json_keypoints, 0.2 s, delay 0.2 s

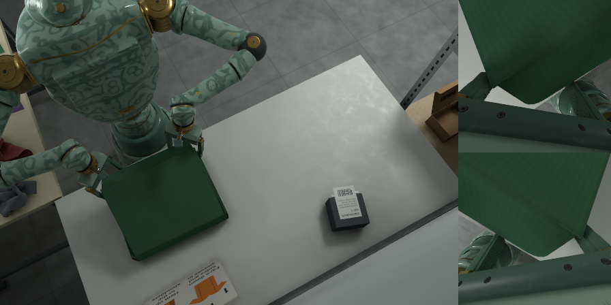R 379 -148 976, 25 20 -95, 67 -74 2, 103. L 390 123 977, 21 -22 -95, -74 -68 -1, 104. Base. Camera 938 78 2210, -35 13 -93, 46 89 -5
{"right": {"points": [349.1, -172.1, 1089.8, 337.1, -102.5, 975.0, 419.9, -193.2, 977.0]}, "left": {"points": [364.9, 149.5, 1091.1, 344.5, 81.4, 976.1, 436.1, 165.6, 977.3]}, "base": [0.0, 0.0, 0.000]}

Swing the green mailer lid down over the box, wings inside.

{"right": {"points": [343.6, -172.3, 1075.8, 331.0, -102.4, 961.3, 413.9, -192.6, 962.7]}, "left": {"points": [359.2, 149.4, 1076.8, 338.8, 81.4, 961.9, 430.1, 165.3, 963.0]}}
